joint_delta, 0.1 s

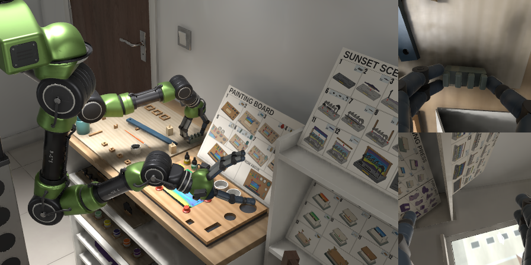R joints 47 -20 141 1 -58 -1, 397 -549 1130, 68 -69 24, -17 17 97, 126, tips 0 -75 146, 12 74 147, -12 74 147. L joints -15 36 61 -9 -59 -166, 722 58 861, -3 0 -100, 100 -6 -3, 53, tips 0 36 145, 12 -35 146, -12 -35 146. Torso joints 621. Base. Camera -434 -1352 1952, 55 66 -51, 77 -64 1

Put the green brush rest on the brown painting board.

Rt500500500i500500500m500500500 L500500499500501500483t500490498i500507499m500508499 B500500500
